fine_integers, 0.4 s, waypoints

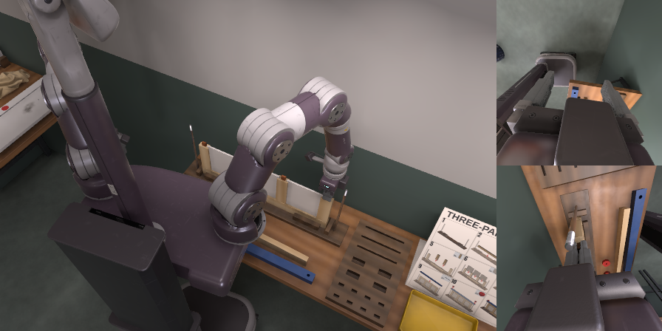R 369 -371 202, 0 0 -100, -99 17 0, 7. L 271 372 203, -1 -1 -100, 99 -17 -1, 92. Base. Camera -400 -393 1276, 58 22 -78, 34 -94 -2
36854,-37082,20222,20236,-24026,42,704,27095,37236,20299,23985,20287,-161,9228,0,0,0

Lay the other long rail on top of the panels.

36195,-36965,22331,20346,-23937,95,2104,29158,29820,18197,24028,20223,-176,3345,5,74,1
